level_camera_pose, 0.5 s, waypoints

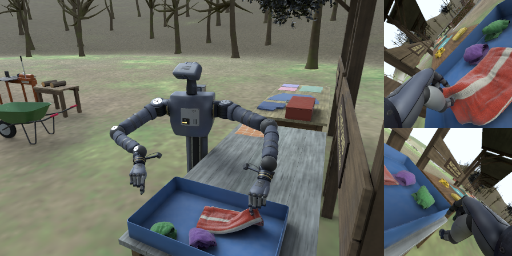R -255 699 1048, 5 88 -47, 10 -47 -88, 26, tips 15 18 125, 15 75 125, 6 43 74, -10 41 66, -22 39 60. L 250 711 900, -9 95 -31, 56 30 77, 10, tips 16 -30 124, 15 -66 126, 6 -43 72, -10 -41 64, -22 -39 59. Base. Camera 1616, -1 34 94, 100 2 0
R436675512505588453510453412026t500500500i500500500m500500500r500500500l500500500 L563678475491595469556530577010t500500500i500500500m500500500r500500500l500500500 B500500500

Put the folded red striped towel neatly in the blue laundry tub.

Rt500499500l500500499 L565677474490593465558534574009i500501500m500500499
